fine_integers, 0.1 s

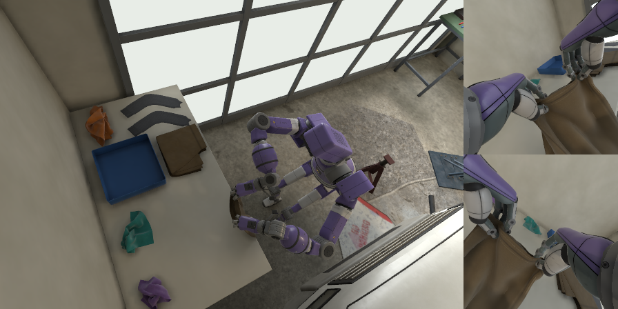R 573 -45 197, 22 -13 -97, 94 -22 24, 0, tips 17 47 121, 26 57 126, 3 53 125, -13 50 122. L 616 68 182, 12 -33 -94, -80 52 -28, 0, tips 21 -44 123, 31 -57 126, 4 -54 124, -12 -51 121. Base. Camera 960 246 1469, -33 -36 -87, -88 45 15
57295,-4474,19669,22800,17917,1369,0,1706,4665,12121,2596,5660,12554,267,5295,12459,-1274,5002,12186,61553,6802,18201,14120,-26989,5376,0,2132,-4427,12299,3052,-5690,12584,446,-5367,12389,-1244,-5095,12147,0,0,0

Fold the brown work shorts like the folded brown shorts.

57687,-4515,19443,22831,17929,1308,0,1931,7245,10624,1933,3604,11569,419,4432,12014,-1274,4992,12184,61974,6822,17999,14077,-26965,5354,0,2045,-7489,10570,1931,-3674,11672,406,-4792,12008,-1245,-5091,12149,3638,108,0
